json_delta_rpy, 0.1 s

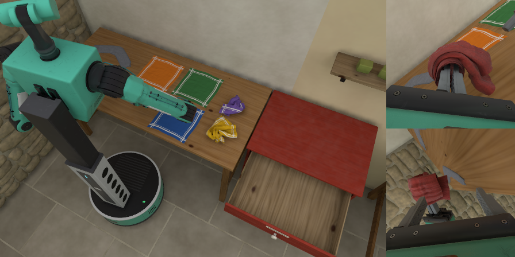R 388 -18 949, 32 86 -39, -50 -20 -84, 95. L 431 124 993, 90 -37 -24, -43 -62 -65, 4. Base. Camera -537 -849 2385, 48 20 -85, 34 -94 -4

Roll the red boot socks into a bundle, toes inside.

{"left": {"grip": 0.00}}
